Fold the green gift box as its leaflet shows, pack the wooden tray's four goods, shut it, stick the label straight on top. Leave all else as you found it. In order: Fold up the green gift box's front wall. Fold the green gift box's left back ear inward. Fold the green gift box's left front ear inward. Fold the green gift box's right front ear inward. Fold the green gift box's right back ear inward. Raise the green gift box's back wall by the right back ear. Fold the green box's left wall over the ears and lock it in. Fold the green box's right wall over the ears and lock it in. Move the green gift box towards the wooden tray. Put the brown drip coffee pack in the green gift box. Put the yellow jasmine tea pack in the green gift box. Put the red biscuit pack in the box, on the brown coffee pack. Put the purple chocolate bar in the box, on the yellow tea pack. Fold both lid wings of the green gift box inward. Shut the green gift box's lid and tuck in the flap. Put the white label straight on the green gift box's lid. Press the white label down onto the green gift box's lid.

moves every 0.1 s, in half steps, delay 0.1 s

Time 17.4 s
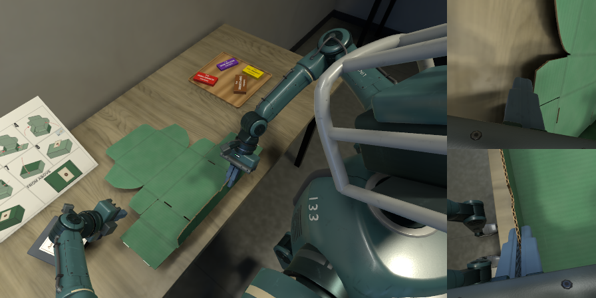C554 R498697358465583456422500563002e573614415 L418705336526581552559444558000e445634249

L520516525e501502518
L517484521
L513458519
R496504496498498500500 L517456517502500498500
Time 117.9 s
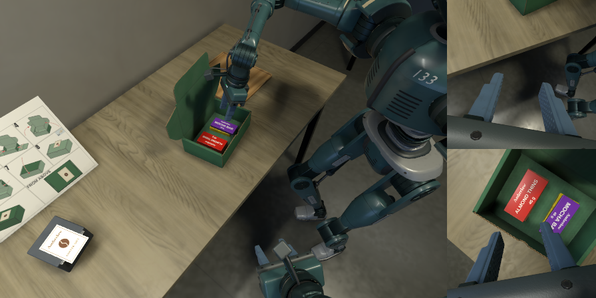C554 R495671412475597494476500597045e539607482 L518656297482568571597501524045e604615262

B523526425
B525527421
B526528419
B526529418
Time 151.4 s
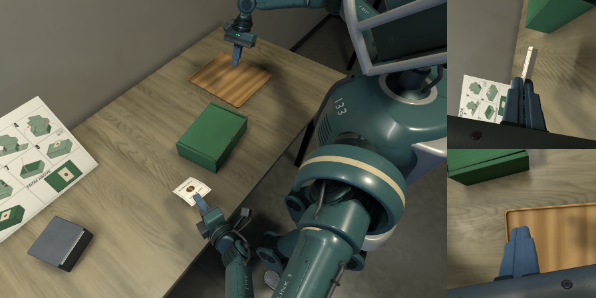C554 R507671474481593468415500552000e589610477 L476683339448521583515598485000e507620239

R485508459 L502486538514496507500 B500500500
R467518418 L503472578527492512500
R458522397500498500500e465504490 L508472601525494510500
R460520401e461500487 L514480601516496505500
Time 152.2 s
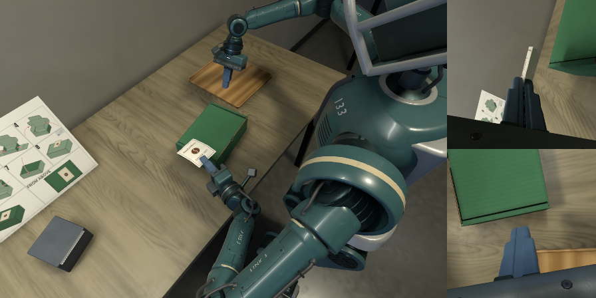C554 R496676449481593468414500551000e580611474 L480676371441502581508600503000e493642258

L524486600494486498500e475564615
L526494600490484495500e482560625
L528510596486484493500e496556630
L530524588485484491500e508550623
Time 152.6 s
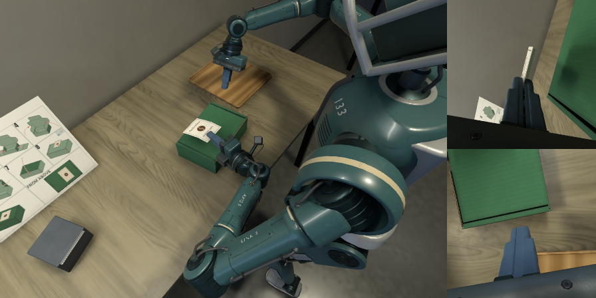C554 R496676449481593468414500551000e579611474 L485674392433508574510599499000e488655282

L528532570485488489500
L523534552487492489500
L514524527
hold
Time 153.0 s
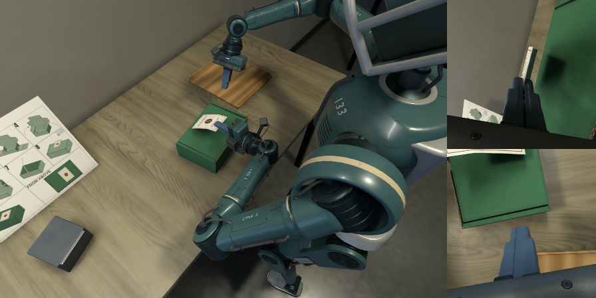C554 R496676449480593468414500551000e579611474 L490680406428520567517598490000e491664303

hold
hold
hold
R476512464506500496500 L504510504
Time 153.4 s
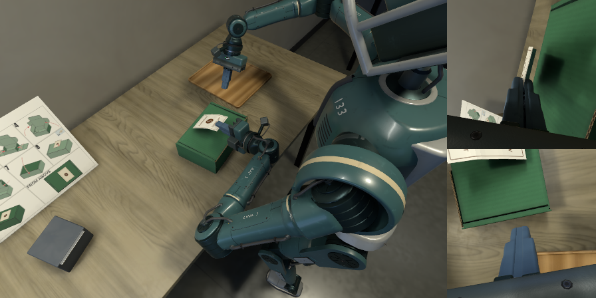C554 R496676449480593468414500551000e579611474 L490680406428520567518598490000e491665304

R452524429510500493500 L509522509
R440532410513500491500e403496448 L512530505
R441530414514502493500 L508530499
R449528425512502495500 L506530496
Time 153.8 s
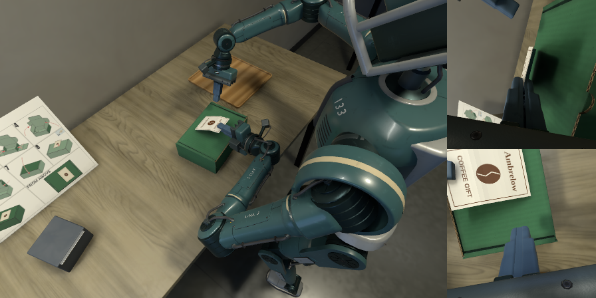C554 R487681435486596475414501552000e567611468 L492685407428520567518598490000e493667305

R458530433510502495500 L506528496
R469534452 L504526498
R476532464504500498500 L502522498
R485534477 L502516498
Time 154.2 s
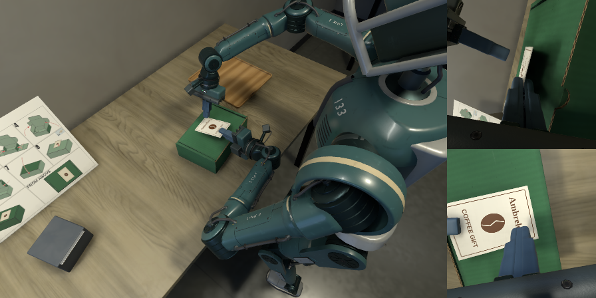C554 R478688423489598481415500553000e553613457 L493691407428520567518598490000e495669305

R491534485e483512483 L500506500498500500512e496494502
R495534490
R495530490 L500498502500500500500
R496520494 L502498500
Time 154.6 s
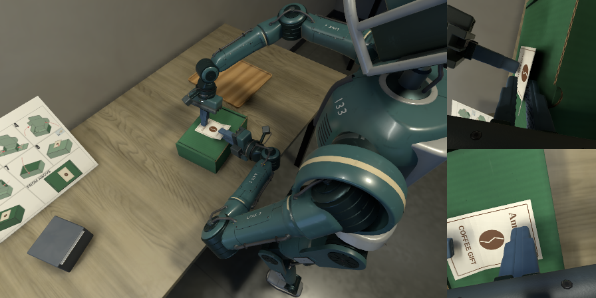C554 R476694420489598482415500553000e549616452 L493692407428520567518598489013e495669305

R498516496 L500496500
L502496494
L511494487
L519492479
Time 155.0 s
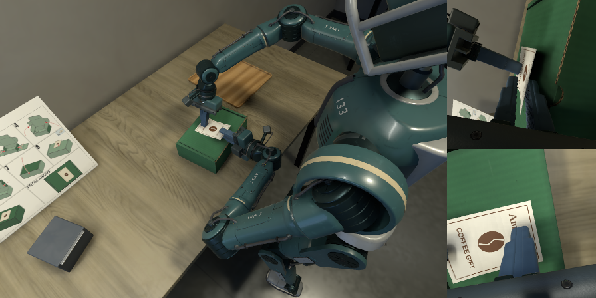C554 R476695420489598483415500553000e549617452 L494691406428520567518598489013e495669305

L516488471498500498505
L496484462495496492500
R498512496 L475482454489492487507
R502502494 L451480449485490485500e473466458
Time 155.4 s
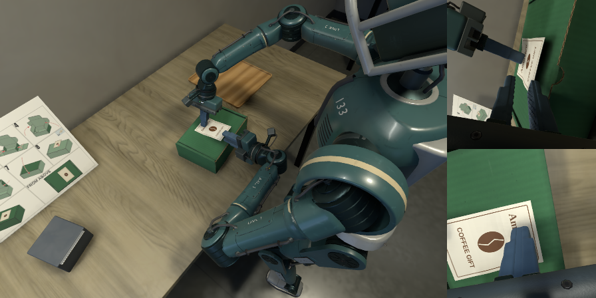C554 R476695420489598483415500553000e549617452 L496688399428525565521597487022e495668300

R511490491 L437476444483490483506e465454452
R527486482 L432474442483488483500e467448450
R540488476 L434474440483488481506
R535504478 L434474442483488481500
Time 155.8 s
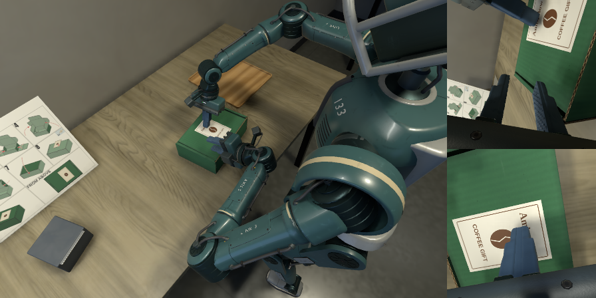C554 R480693417489598483415500553000e550615453 L483683387428541556534591478035e489660290

R523516485 L433476444483488481504
R510520493 L445480452485490485500
R504516498 L460486463489492489500
R504506498 L479492481494496494500
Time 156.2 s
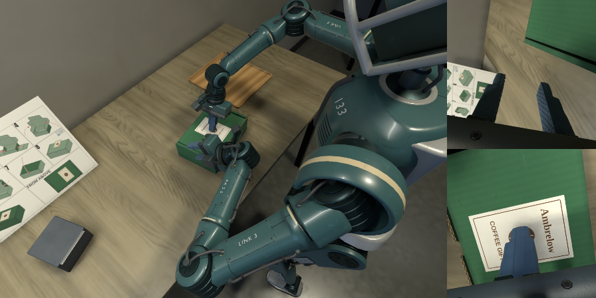C554 R484695414489598483415499553000e552615455 L471678376430555545547583471040e485649280

R506498496
R519490489
R529484484 L500500500
R535490480e511480511 L500500500
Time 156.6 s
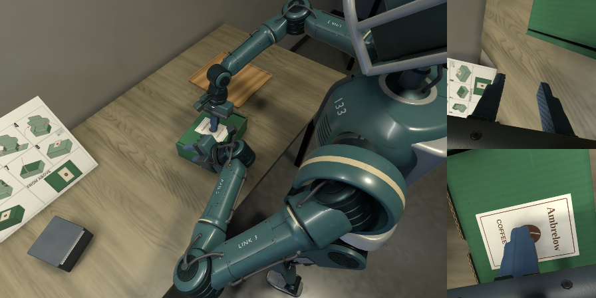C554 R487694413489598483415500553000e552614456 L469678374431557543549582470040e484647278

R533506480e508486506
R523520485
R510524493
R502516498
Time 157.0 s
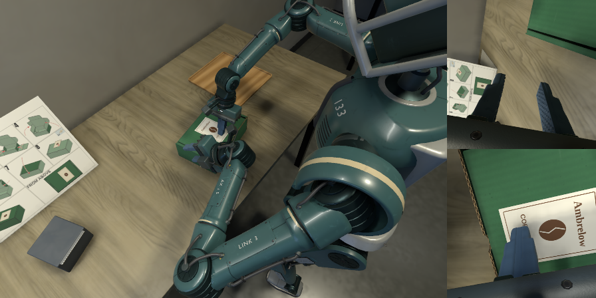C554 R492695409489598483415499553000e554612458 L469678374430557543549582470040e484648278

hold
hold
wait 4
L498502502
hold
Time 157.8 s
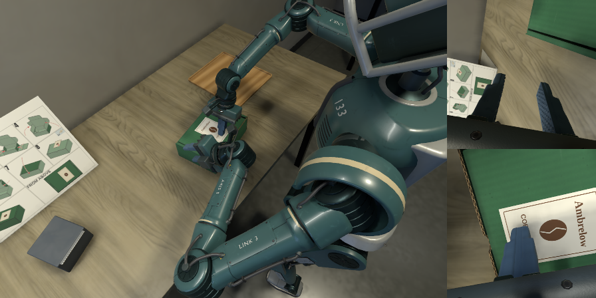C554 R492695409488598483415499553000e554612458 L469678374430557543549582470040e484648278

L498502500
Le498490502
hold
R502508498498500498512
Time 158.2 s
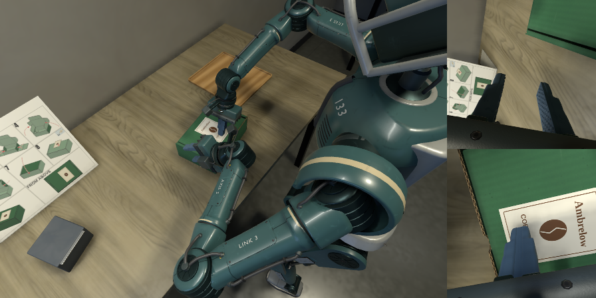C554 R492695409489598483415499553000e554612458 L469678374430557543549582470040e484647279

R504484504
R505454512500500500500
R509434521
R514436525500500500506 L500498500
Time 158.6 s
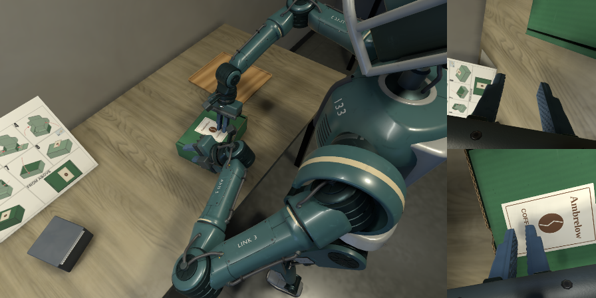C554 R493689411489598483415500553012e556610459 L469678374430557543549582470040e484646278

R520446535
R525456546500500500514e540472527
R531460552
R533462552500500500519
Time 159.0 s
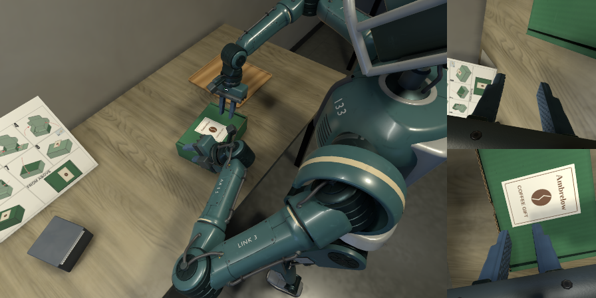C554 R498678418489598482415500553031e563604464 L469678375430557543549582470040e484646278

R531462552
R531462552502500498519
R531462554
R529464550e547482517
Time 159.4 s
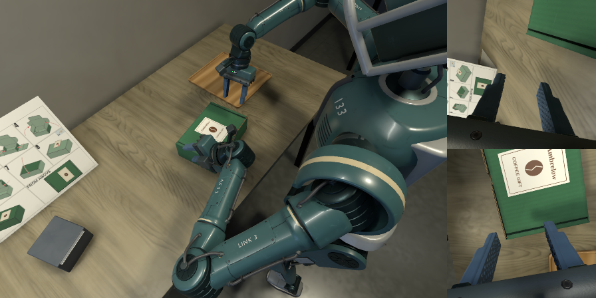C554 R505670429489598483415500553059e574600471 L469678374430557543549582470040e484646278

R518478531
R507492510
hold
hold
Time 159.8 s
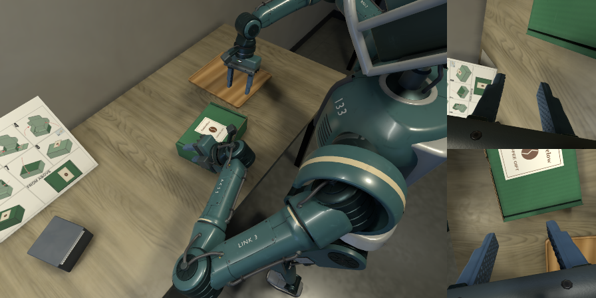C554 R508666435489598483415500553060e581598473 L469678374430557543549582470040e484646278

hold
hold
hold
hold
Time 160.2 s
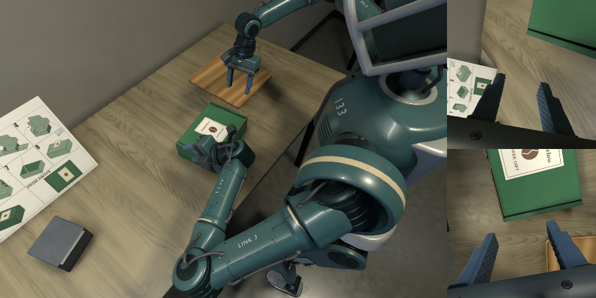C554 R508666435489598483415500553060e581598473 L469678374430557543549582470040e484646279

hold
hold
hold
hold
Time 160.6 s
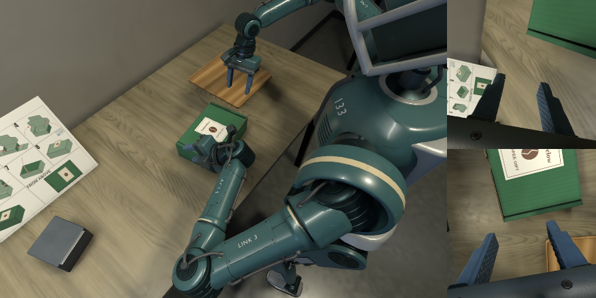C554 R508666435489598483415500553060e581598473 L469678374430557543549582470040e484646279

done
